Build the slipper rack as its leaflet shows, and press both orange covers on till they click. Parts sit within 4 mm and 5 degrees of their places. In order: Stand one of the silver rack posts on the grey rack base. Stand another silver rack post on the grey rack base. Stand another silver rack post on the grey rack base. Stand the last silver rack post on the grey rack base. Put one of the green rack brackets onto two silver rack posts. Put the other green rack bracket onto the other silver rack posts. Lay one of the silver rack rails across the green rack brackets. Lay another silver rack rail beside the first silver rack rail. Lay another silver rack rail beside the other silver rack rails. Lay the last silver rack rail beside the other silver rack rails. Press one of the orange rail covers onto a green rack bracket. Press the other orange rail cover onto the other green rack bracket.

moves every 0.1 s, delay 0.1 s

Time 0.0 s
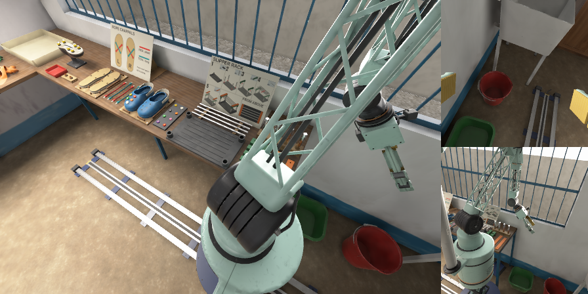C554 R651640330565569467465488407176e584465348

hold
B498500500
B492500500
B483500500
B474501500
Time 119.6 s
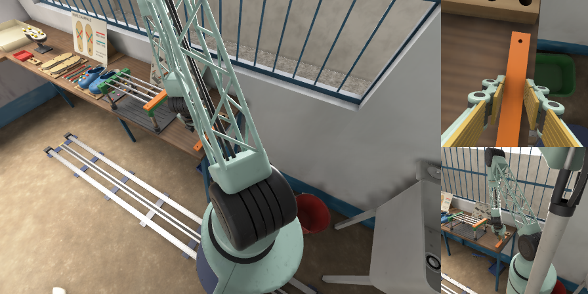C554 R479692416520593532585500447032e456499403

R492446504
R489451506
R487456508
R484462510
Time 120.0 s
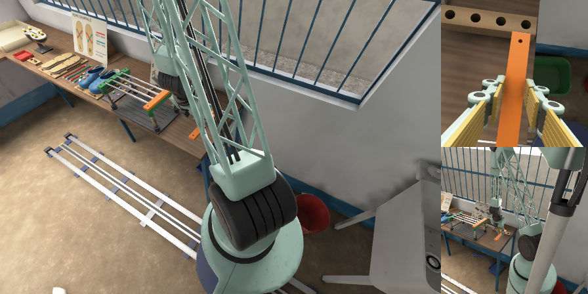C554 R475668418520593532585500447032e465472379

R482468511
R479473512
R477476513
R472478516
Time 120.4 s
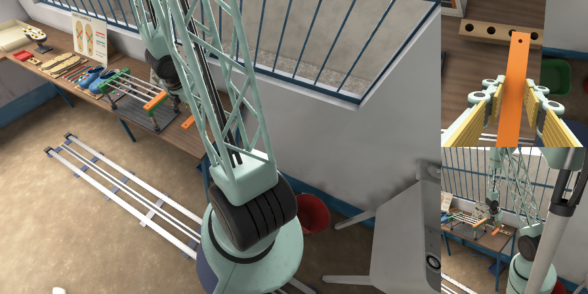C554 R468657423520593531585500447032e466465370

R467481521
R461484524
R456489526
R453493528501499501500
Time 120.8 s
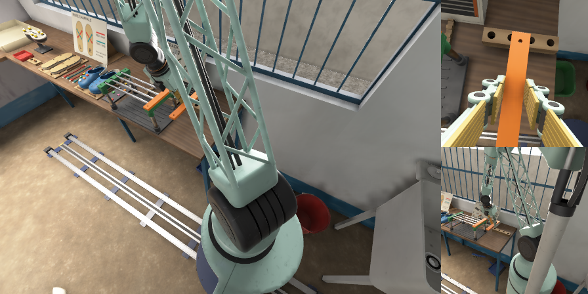C554 R453649431521593531584499446032e463463364

R453496528
R453496528
R453496529
R453497529
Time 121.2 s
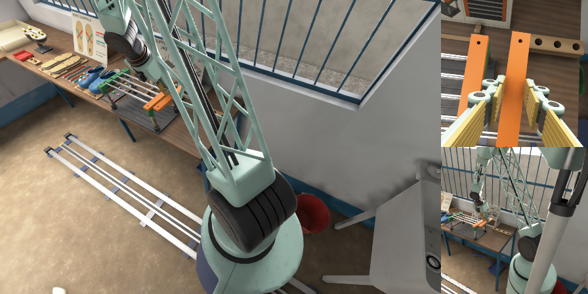C554 R430647445521593530584498446032e451470367

R454497528
R454497528
R454497528
R453497529
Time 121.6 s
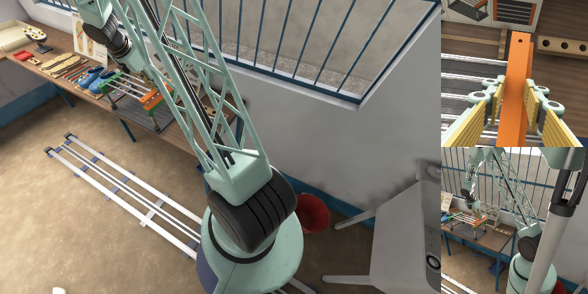C554 R411646457521593530584498446032e442478372

R453497528
R454497528
R454498529
R453497529502498501500
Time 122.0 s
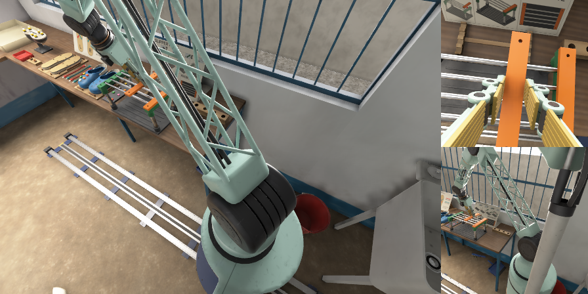C554 R393645467521593530584498446032e434485375

R453497529
R454497528
R453498529
R453499529
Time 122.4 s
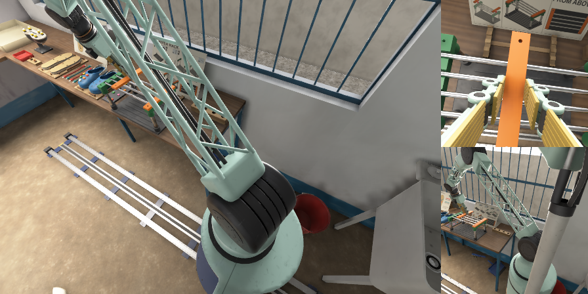C554 R371643481521593530585498447032e422502382

R453501529
R454503529
R454507529
R460512526
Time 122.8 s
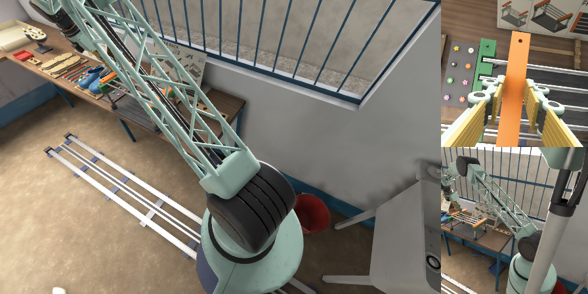C554 R353643491521593529585497447032e413517387

R470518519
R483517512
R493512506
R500507502
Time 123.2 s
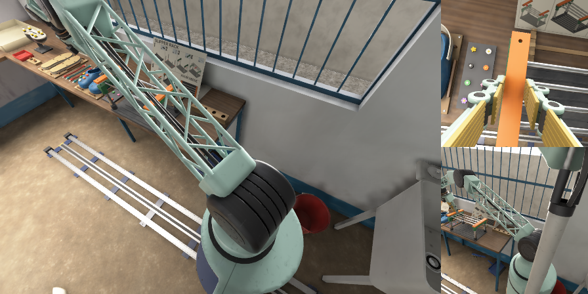C554 R342650498521593531585498447032e405537392

hold
R501500500
hold
hold
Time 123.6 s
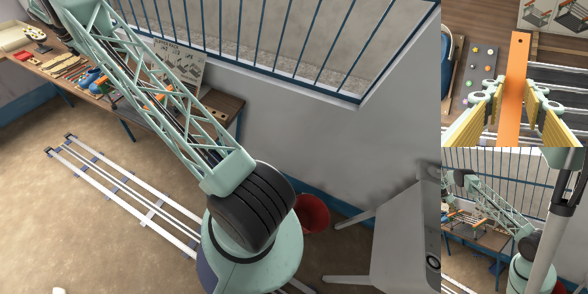C554 R342651498520593532585500448032e405536392

hold
hold
R500503501
R500505501500500501500
R500506500
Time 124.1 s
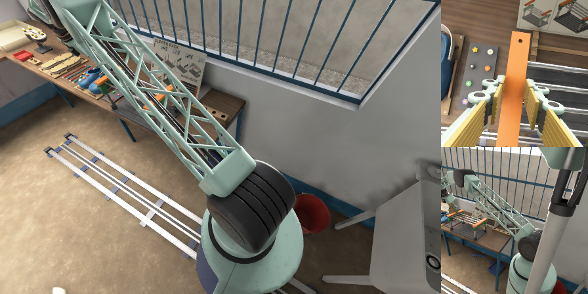C554 R342652498520593532585500448032e405537392

R501505499
R500505500
R500506500
R500506500
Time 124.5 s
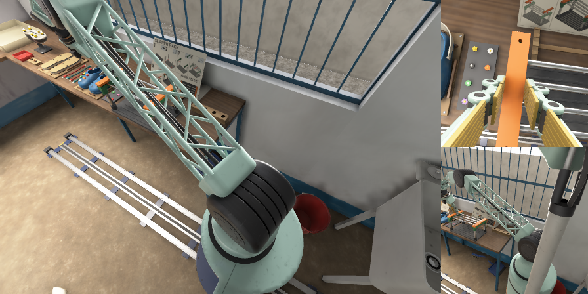C554 R342654498519593532585500448032e405537393

R500507500
R500509500
R500511500
R501514500
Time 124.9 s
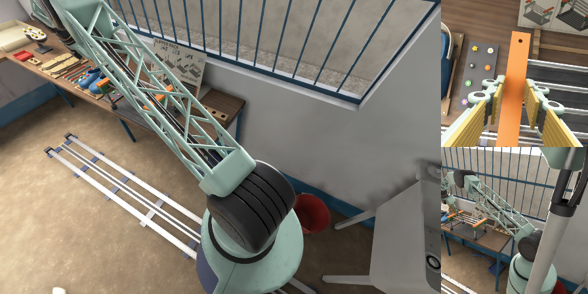C554 R342654498519593532585501448032e405537393

R500501501
hold
hold
hold
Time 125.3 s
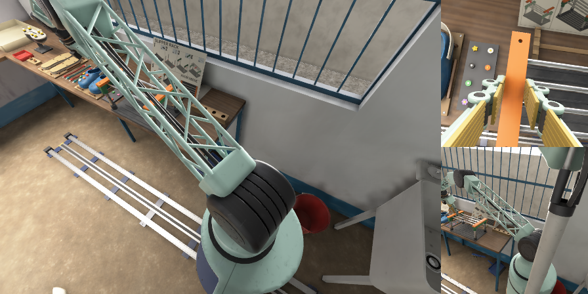C554 R342654498519593532585500448032e405537393

hold
hold
R500500500
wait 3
R500500500500500500527
hold
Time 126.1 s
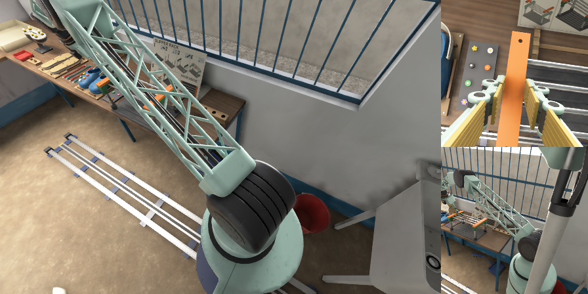C554 R342654498519593532585500448032e405537392

hold
hold
hold
hold
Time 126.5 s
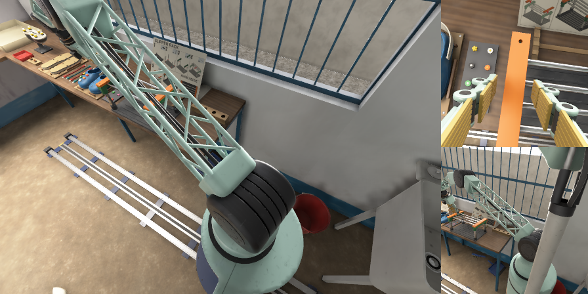C554 R342654498519593532585500448060e405537392

R500498500
R500490500
R501479499
R501465497
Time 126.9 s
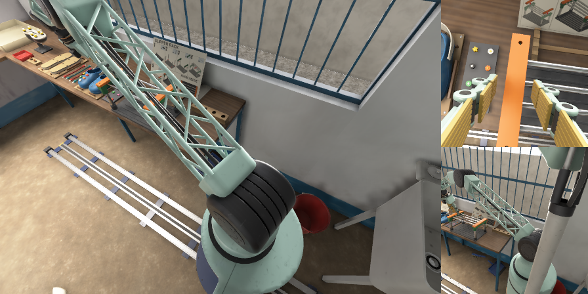C554 R342652498519593532585500448060e405536392

R501457492
R501455484
R502459476
R503465468
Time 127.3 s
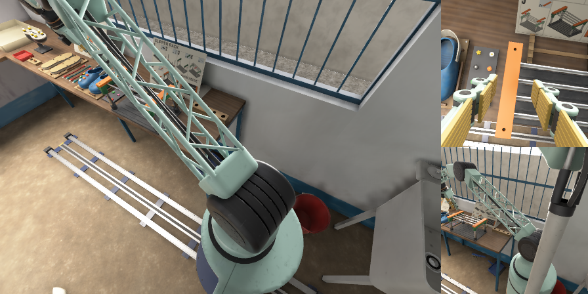C554 R342634493518593533585501448060e408525388

R503471464499500499500
R502478469
R502487479
R501496490
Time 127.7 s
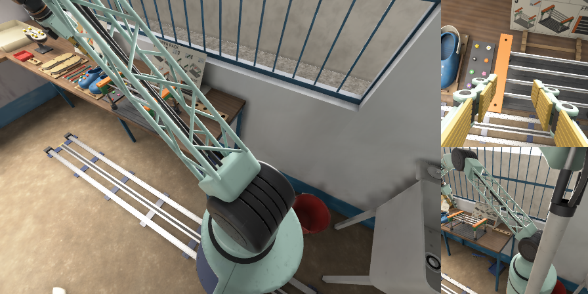C554 R343623481518592534586502449060e411508378

hold
hold
hold
hold
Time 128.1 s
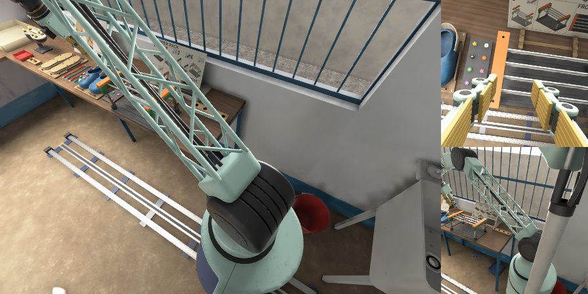C554 R344622479519593532586500448060e411507376

R500500500
hold
hold
hold
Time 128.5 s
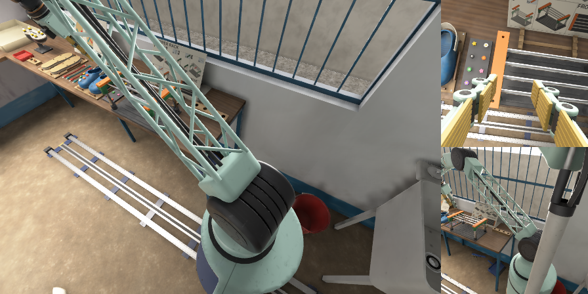C554 R344622479519593532586500448060e411507377

hold
hold
hold
hold
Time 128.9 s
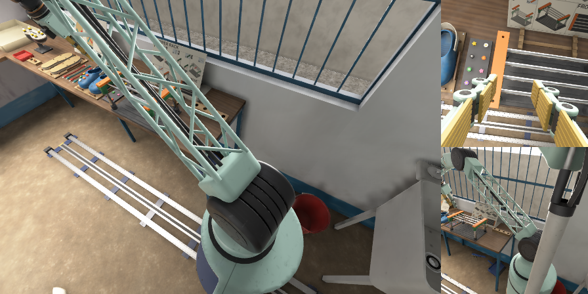C554 R344622479519593532586500448060e411507377

done
